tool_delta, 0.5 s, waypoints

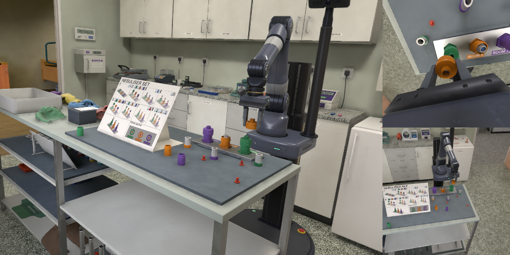R 263 269 1163, 0 100 0, -83 0 56, 47. Base. Camera 421, 1 25 97, 100 -6 0

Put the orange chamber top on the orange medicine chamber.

R489605511499500468499 B500500500
